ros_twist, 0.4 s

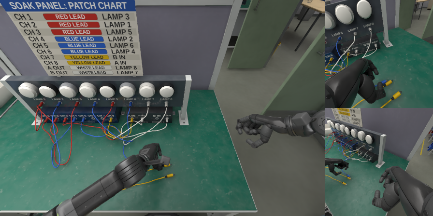R 348 -281 1028, -20 46 -86, 95 31 -6, 13, tips 17 27 106, 17 67 108, 6 44 74, -10 40 66, -21 39 59. L 341 4 871, 2 -41 -91, -100 -6 0, 13, tips 17 -27 106, 17 -67 108, 6 -44 74, -10 -40 66, -22 -39 60. Base. Head 0 47. Camera 69 -2 1485, 68 0 -73, 0 -100 0

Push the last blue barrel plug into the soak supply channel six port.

right_twist: {linear: {x: 0.000, y: 0.000, z: 0.000}, angular: {x: 0.00, y: 0.00, z: 0.00}}
right_gripper: {position: 0.013}
right_thumb: {thumb_x: 0.000, thumb_y: 0.000, thumb_z: 0.000}
right_index: {index_x: 0.000, index_y: 0.000, index_z: 0.000}
right_middle: {middle_x: 0.000, middle_y: 0.000, middle_z: 0.000}
right_ring: {ring_x: 0.000, ring_y: 0.000, ring_z: 0.000}
right_little: {little_x: 0.000, little_y: 0.000, little_z: 0.000}
left_twist: {linear: {x: -0.001, y: 0.000, z: -0.081}, angular: {x: 0.00, y: 0.00, z: 0.00}}
left_gripper: {position: 0.013}
left_thumb: {thumb_x: 0.000, thumb_y: 0.000, thumb_z: 0.000}
left_index: {index_x: 0.000, index_y: 0.000, index_z: 0.000}
left_middle: {middle_x: 0.000, middle_y: 0.000, middle_z: 0.000}
left_ring: {ring_x: 0.000, ring_y: 0.000, ring_z: 0.000}
left_little: {little_x: 0.000, little_y: 0.000, little_z: 0.000}
cmd_vel: {linear: {x: 0.000, y: 0.000}, angular: {z: 0.000}}
head: {pan: 0.00, tilt: 0.00}
